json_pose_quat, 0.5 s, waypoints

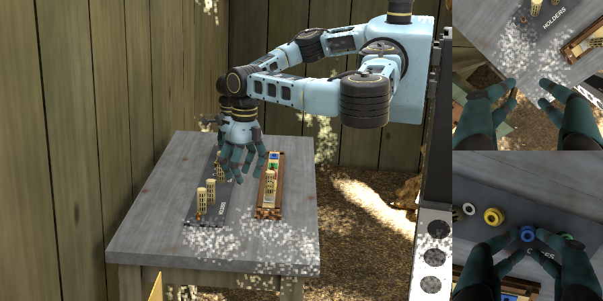R 541 -118 27, 0 0 -100, 50 -87 0, 22, tips 19 -19 130, 19 19 130, -19 12 129, -19 -12 128. L 348 378 178, 0 0 -100, -49 -87 0, 34, tips 19 25 131, 19 -25 131, -19 -25 131, -19 25 131. Base. Camera -30 1675 734, 29 -89 -35, -95 -31 1
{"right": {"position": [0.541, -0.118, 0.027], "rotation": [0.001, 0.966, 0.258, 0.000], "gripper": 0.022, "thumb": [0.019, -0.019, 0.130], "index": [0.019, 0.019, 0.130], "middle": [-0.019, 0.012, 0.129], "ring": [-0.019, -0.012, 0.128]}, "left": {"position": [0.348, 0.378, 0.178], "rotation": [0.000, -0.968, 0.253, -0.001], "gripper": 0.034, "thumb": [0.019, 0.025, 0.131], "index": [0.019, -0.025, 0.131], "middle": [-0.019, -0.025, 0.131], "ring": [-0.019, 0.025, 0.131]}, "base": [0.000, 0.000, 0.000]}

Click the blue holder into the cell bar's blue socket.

{"right": {"position": [0.465, -0.136, 0.078], "rotation": [0.002, 0.967, 0.257, -0.001], "gripper": 0.007, "thumb": [0.019, -0.015, 0.129], "index": [0.019, 0.012, 0.128], "middle": [-0.019, 0.012, 0.128]}, "left": {"index": [0.019, -0.026, 0.131], "middle": [-0.019, -0.026, 0.130], "ring": [-0.019, 0.026, 0.131]}}
